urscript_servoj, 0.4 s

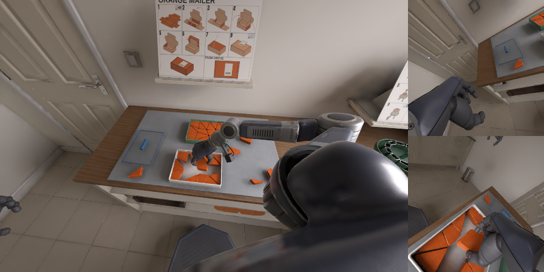R joints 71 78 -111 109 96 -44 -41, 383 -168 97, 0 1 -100, 32 95 1, 29, tips 15 17 124, 15 76 125, 6 44 63, -10 42 56, -22 41 51. L joints 104 85 -77 117 89 -66 3, 382 380 264, 0 0 -100, -99 17 0, 21, tips 15 -22 124, 15 -72 125, 6 -43 74, -10 -40 66, -21 -39 59. Torso joints 661. Base. Head -27 50. Camera 101 -35 668, 57 -30 -77, -46 -89 0
servoj([1.2387, 1.3604, -1.9343, 1.9077, 1.6691, -0.7633, -0.7178]) # right
rq_move(179) # right
set_thumb([0.015, 0.017, 0.124]) # right
set_index([0.015, 0.076, 0.125]) # right
set_middle([0.006, 0.044, 0.063]) # right
set_ring([-0.010, 0.042, 0.056]) # right
set_little([-0.022, 0.041, 0.051]) # right
servoj([1.8113, 1.4881, -1.3484, 2.0346, 1.5614, -1.1606, 0.0470]) # left
rq_move(199) # left
set_thumb([0.015, -0.022, 0.124]) # left
set_index([0.015, -0.072, 0.125]) # left
set_middle([0.006, -0.043, 0.074]) # left
set_ring([-0.010, -0.040, 0.066]) # left
set_little([-0.021, -0.039, 0.059]) # left
set_torso([0.661])
set_base([0.000, 0.000, 0.0000])
set_head([-0.4763, 0.8718])

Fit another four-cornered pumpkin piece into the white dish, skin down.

servoj([1.2369, 1.3451, -1.9571, 1.8959, 1.6445, -0.7539, -0.7301]) # right
rq_move(220) # right
set_thumb([0.015, 0.029, 0.122]) # right
set_index([0.016, 0.065, 0.124]) # right
set_middle([0.006, 0.045, 0.063]) # right
set_ring([-0.011, 0.042, 0.056]) # right
set_little([-0.021, 0.041, 0.051]) # right
rq_move(200) # left
set_ring([-0.010, -0.040, 0.065]) # left
set_little([-0.021, -0.039, 0.060]) # left
set_base([0.000, 0.000, 0.0001])
